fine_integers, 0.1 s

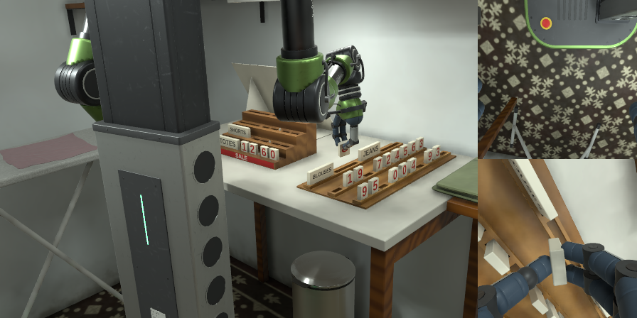R 454 -152 972, 25 26 -93, 53 77 36, 5, tips 0 -11 144, 12 11 146, -12 11 146. L 92 221 773, 2 0 -100, -100 9 -3, 126, tips 0 75 145, 12 -74 147, -12 -74 147. Base. Camera -772 -704 1398, 75 57 -33, 59 -81 -7
45379,-15179,97164,8899,27997,4959,545,0,-1123,14364,1152,1127,14576,-1151,1136,14573,9177,22111,77293,-21048,23116,-315,12610,0,7518,14543,1152,-7407,14654,-1152,-7407,14654,0,0,0

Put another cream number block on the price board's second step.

46762,-9197,97458,11515,26485,6270,0,0,1540,12803,1152,-1025,13490,-1152,-1016,13487,9156,22112,77293,-21053,23121,-314,12610,0,7519,14542,1151,-7410,14652,-1152,-7410,14652,1,-6,0
